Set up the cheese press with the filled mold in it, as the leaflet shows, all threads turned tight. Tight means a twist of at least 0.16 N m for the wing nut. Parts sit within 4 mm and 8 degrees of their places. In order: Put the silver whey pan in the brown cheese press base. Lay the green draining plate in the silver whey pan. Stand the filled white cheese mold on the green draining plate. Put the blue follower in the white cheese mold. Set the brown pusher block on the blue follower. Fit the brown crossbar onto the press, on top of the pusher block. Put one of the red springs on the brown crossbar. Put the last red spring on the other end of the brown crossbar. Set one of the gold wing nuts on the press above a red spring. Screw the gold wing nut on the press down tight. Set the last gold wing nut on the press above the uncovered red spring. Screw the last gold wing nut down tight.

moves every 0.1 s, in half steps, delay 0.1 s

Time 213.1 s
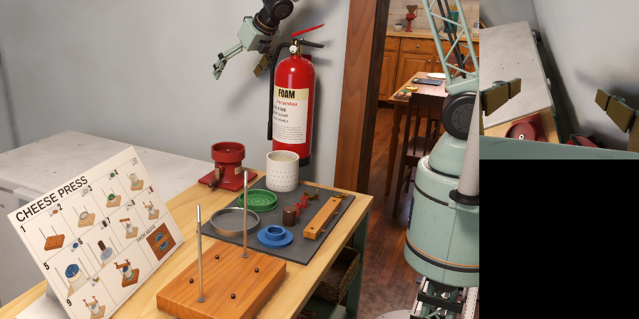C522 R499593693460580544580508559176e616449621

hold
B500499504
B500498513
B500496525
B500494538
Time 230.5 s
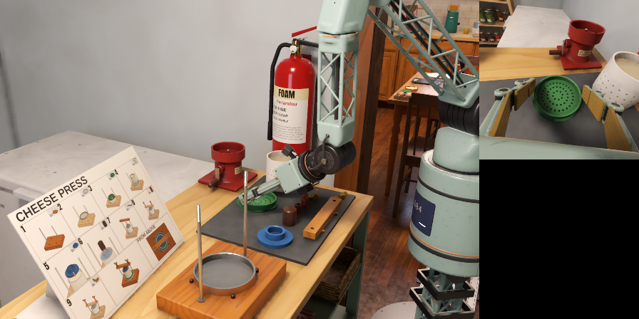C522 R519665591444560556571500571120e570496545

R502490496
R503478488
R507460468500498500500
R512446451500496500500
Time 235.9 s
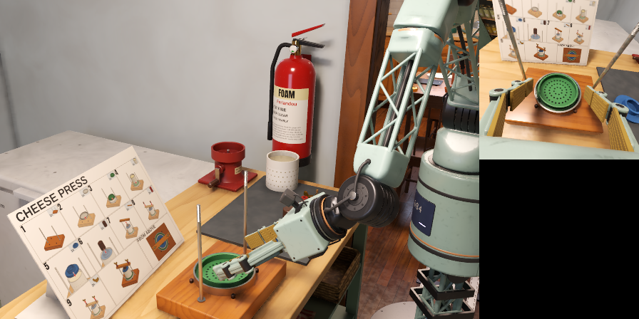C522 R505648477430560538548500588130e603501500

R574452501500506500500
R569462531500510498500
R557472565498514496500
R546480586498516496500
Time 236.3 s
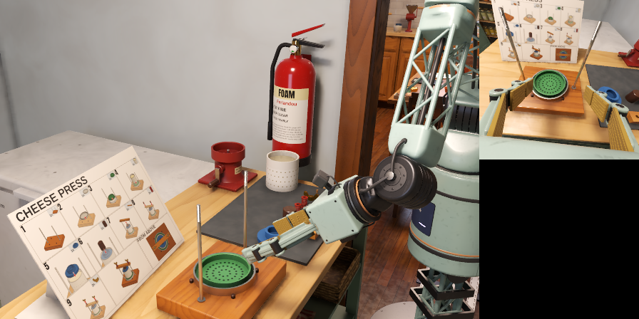C522 R521638480432561540552501586130e614492502

R535488600498516494500
R531494604500516494500
R527494605500518496500
R523496607500518496500
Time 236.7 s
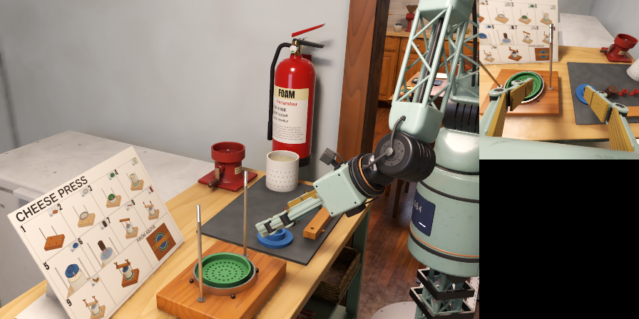C522 R529636501437563545560502580130e617482512

R519498607500518494500
R519500607500518494500
R519500607500518496500
R517500609500516496500
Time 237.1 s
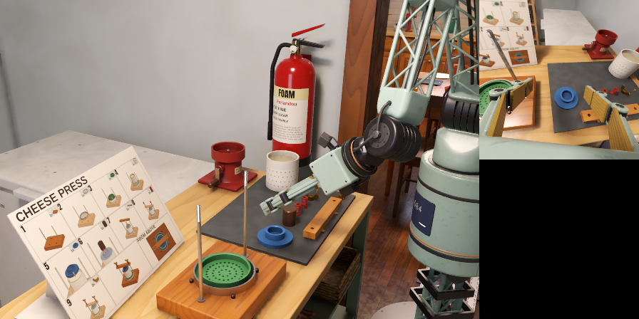C522 R533635524444565550568502573130e615475522

R515502609500516496500
R517502609500516496500
R515502605500516496500
R515502607500516496503
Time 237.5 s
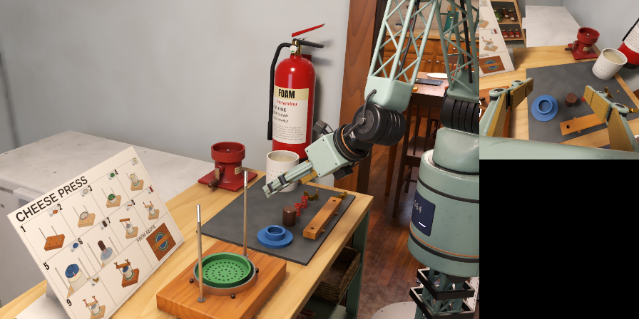C522 R537635547450567555575502566130e612470533

R515502609500516496500
R515500607500514498500
R515502607500512498500
R513504607500512498500
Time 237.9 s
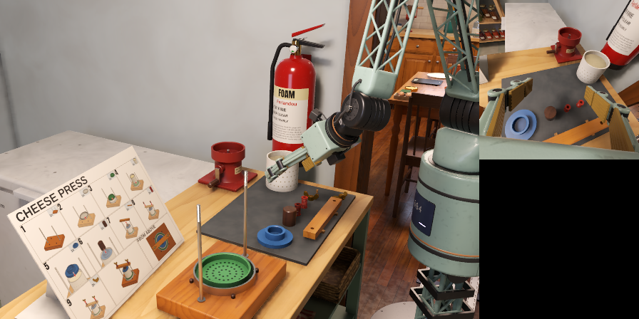C522 R540636571457569558581501559133e608466545

R513502607500512498500
R513504607500512498500
R509504607500510498500
R509506605502510498500
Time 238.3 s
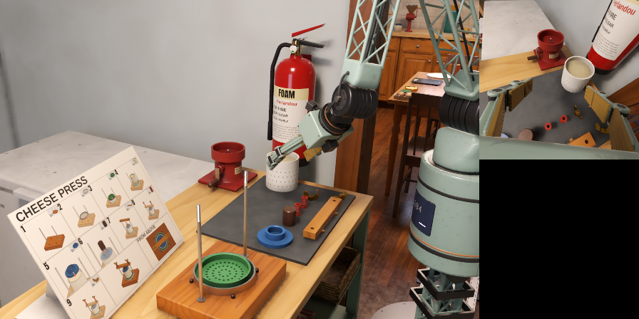C522 R543636594462571560585501553133e604463558

R507506602502508498500
R504506592
R503504568
R502502538502502502500
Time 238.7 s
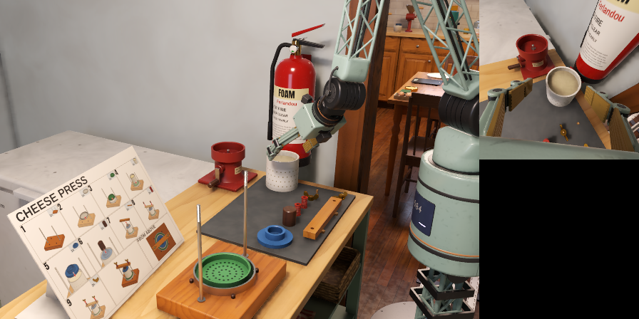C522 R544638615466571561587500549133e599462572

R499502518
R499502512502502500500
hold
hold
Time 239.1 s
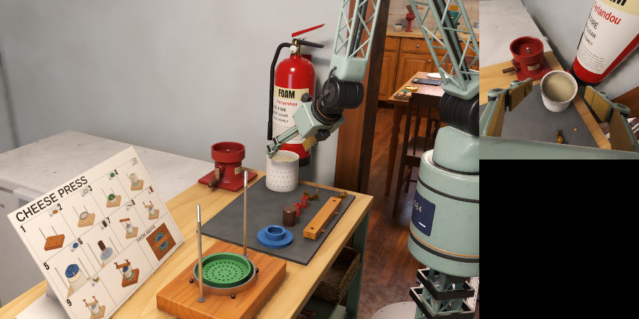C522 R544638619466571561588500548133e597463576

hold
hold
R498508504
R496520508
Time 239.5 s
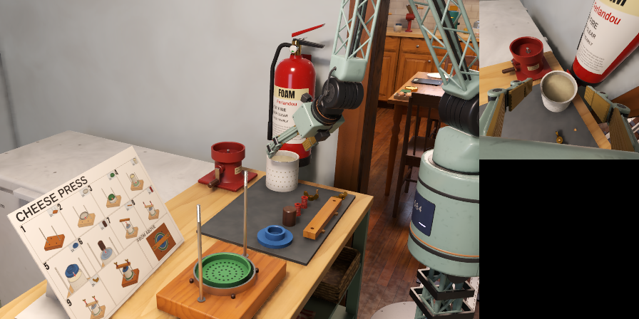C522 R544638619466571562588500548133e597463575

R491536516
R491546520
R489546520
R491538516
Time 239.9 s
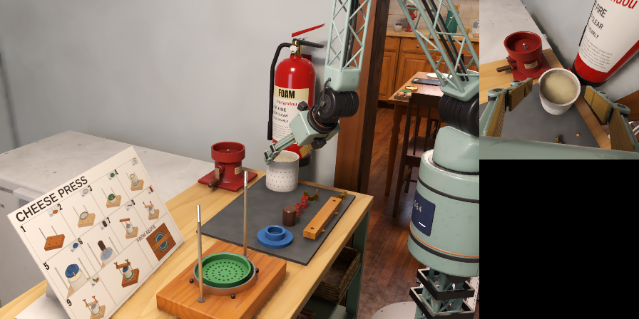C522 R542647623466571562588500548133e588469575

R495530512
R496524510
R496518508
R498512506
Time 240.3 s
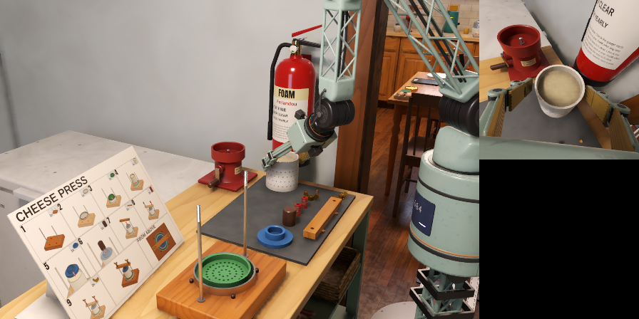C522 R540653625466571562588500548133e579475575

hold
hold
R500500500
R500500500500500500460
R500500500500500500460
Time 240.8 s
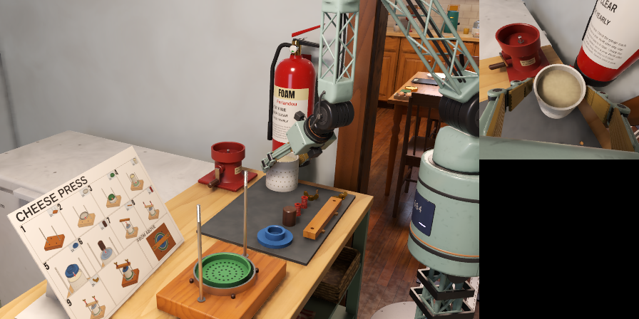C522 R540654626466571562588500548133e578476576

R500500500500500500460
R500500500500500500460
R500500500500500500490
R500500500500500500490
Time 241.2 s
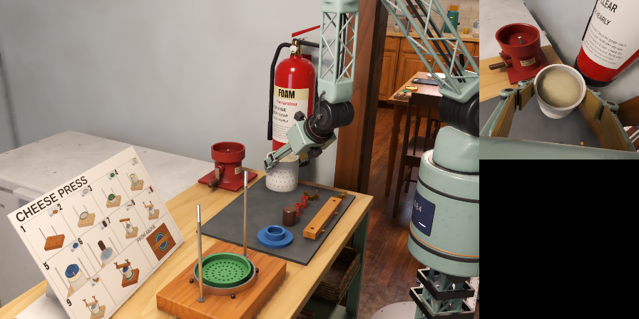C522 R540654626466571562588500548108e578476576

R500500500500500500490
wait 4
R498492494
R499482486
R496464466500498500500
R492450446
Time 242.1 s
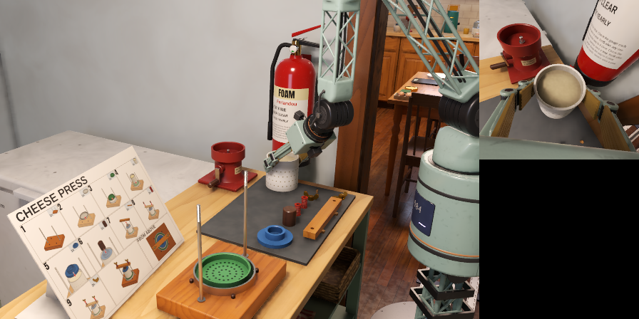C522 R540653624466571562588500548108e579475575

R491440424500498502500
R490444411500496502500
R490454403500492502500
R491462399500490502500
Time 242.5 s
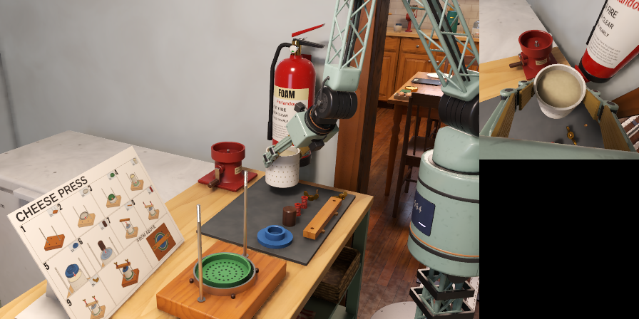C522 R539642609466571561587499549108e593467568

R491468397500490502500
R491474397500490502500
R491480397498488502500
R493480396498486502500
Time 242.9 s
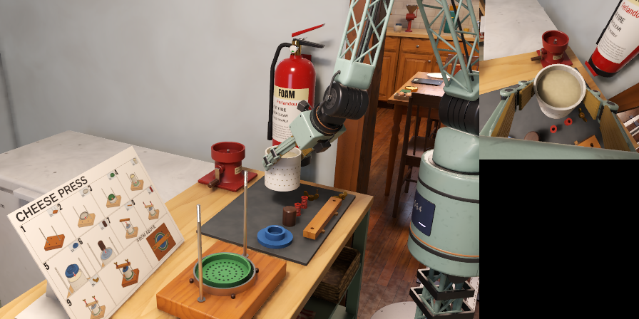C522 R537636587462571560584499555108e603464557

R495482396498486502500
R493484394498486502500
R495486394500488500500
R495486394500488500500
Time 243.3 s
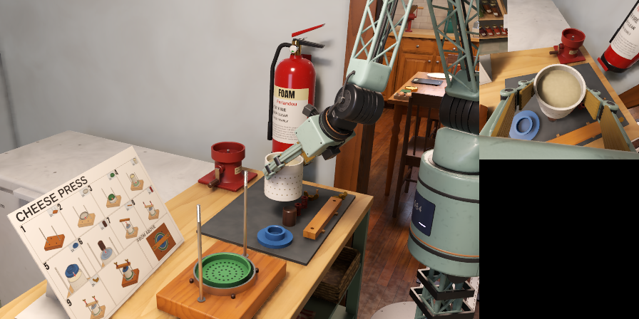C522 R536632564456571555578500562108e610464547

R493488394498486502500
R493488394498484502500
R493488396498484502500
R493490396498486502500
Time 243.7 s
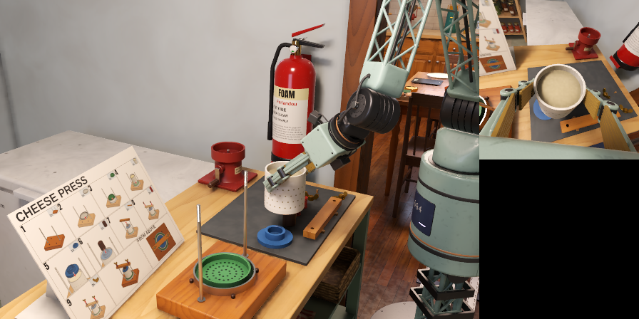C522 R535630541451571552572499569108e615467537

R491492393498486502500
R487492391498486502500
R483492395498484502500
R479494397498484502500
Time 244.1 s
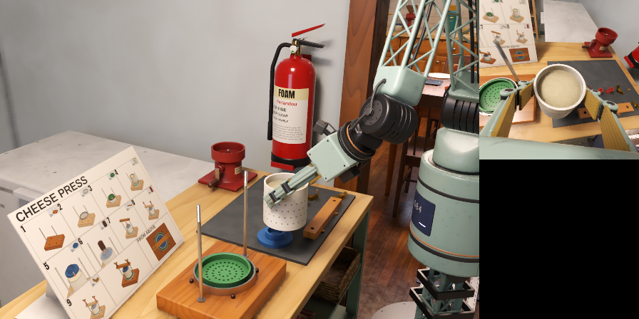C522 R533629517447571547566499575108e618470528

R473496399498484502500
R464498402498484502500
R450502408498484502500
R438506417498486502500
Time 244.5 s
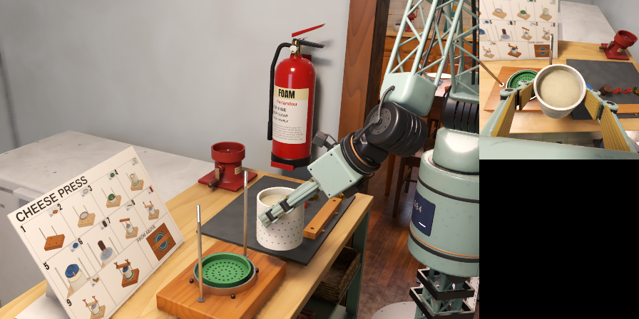C522 R527629495443571541558499582108e618476519

R423512438498488504500
R414516458498488504500
R411518482496490504500
R414518500
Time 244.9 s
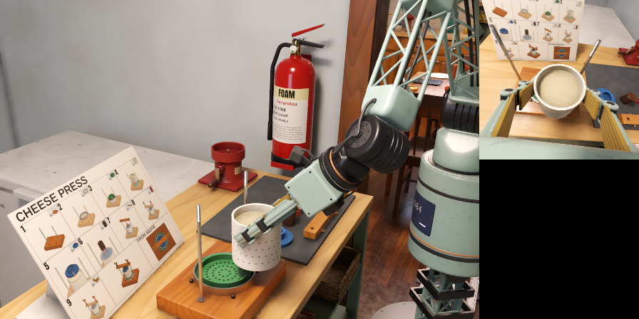C522 R512633481440571537551499586108e610485513

R438514509498496502500
R464506508500496502500
R482496505
R490496504
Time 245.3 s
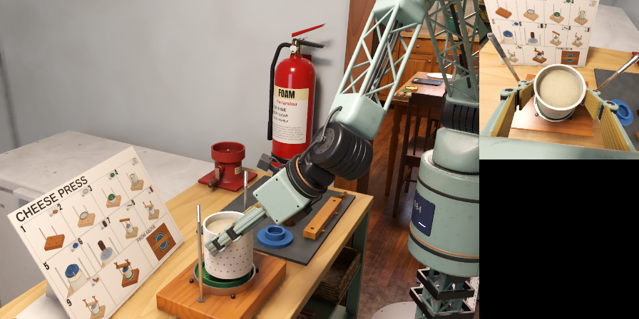C522 R498637481439571535549500587108e602490513

hold
hold
hold
R500500500500500502500
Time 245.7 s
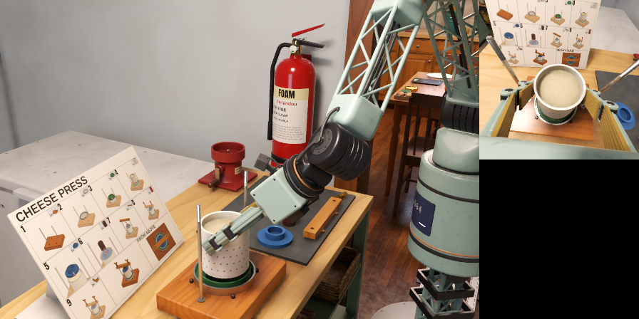C522 R497637482438571534549500587108e601490514

R500504500
R500508500
R502512500
R502514500
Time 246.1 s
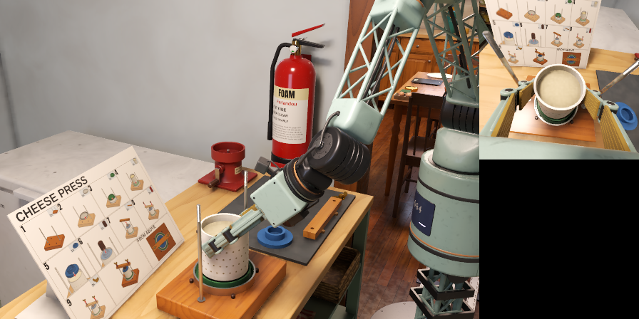C522 R496639482438571534549501587108e601491513

R502514500
R502510500
R500510500500500500514
hold
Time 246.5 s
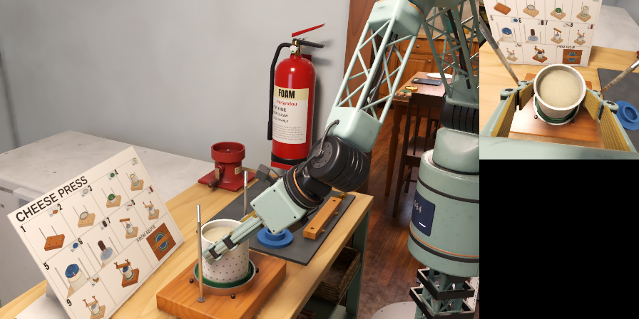C522 R496643482438571534549501587108e600493512

hold
hold
hold
hold
hold
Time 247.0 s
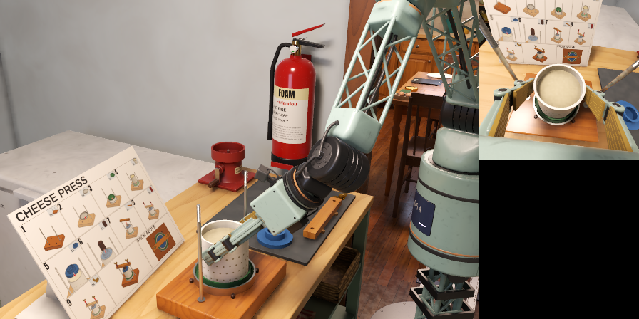C522 R496643482438571534549501587122e599494511

R504492498
R510482494500500500497
R525468487
R537456478500500500493
R553446468502500502500
